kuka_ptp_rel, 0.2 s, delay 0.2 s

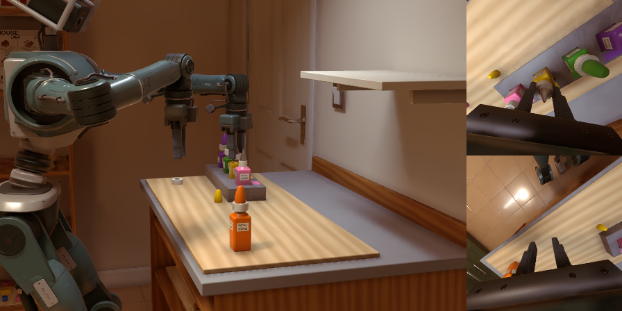R joints 90 65 -76 122 -83 101 -110, 372 -264 1050, 0 1 -100, 21 98 1, 31. L joints 87 17 -85 71 -94 93 -165, 545 66 984, 0 -1 -100, 63 77 0, 33. Torso joints 417. Base. Camera 358 -1782 1320, 9 98 -18, 100 -10 0

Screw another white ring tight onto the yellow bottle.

L: PTP_REL {A1 -0.09, A2 0.01, A3 0.19, A4 0.00, A5 -0.14, A6 0.10, A7 10.94}
L: GRIP(47.9)
